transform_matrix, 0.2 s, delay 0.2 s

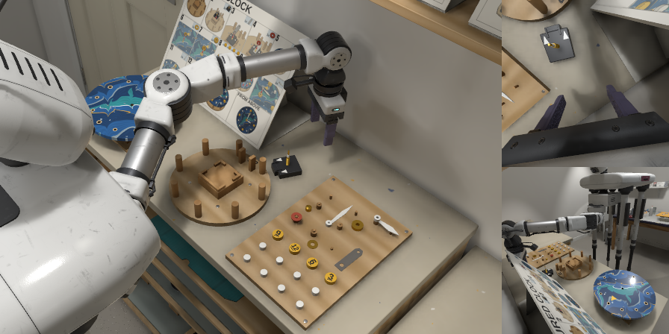R 868 78 68, 1 1 -100, 44 90 1, 76. Base. Camera 17 -582 1020, 48 51 -72, 74 -67 2
matrix: -0.897 0.441 0.006 0.868 0.441 0.897 0.012 0.078 0.000 0.013 -1.000 0.068; gripper: 0.076
base: 0.000 0.000 0.000

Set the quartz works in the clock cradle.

matrix: -0.897 0.442 0.007 0.856 0.442 0.897 0.012 0.079 -0.001 0.014 -1.000 0.070
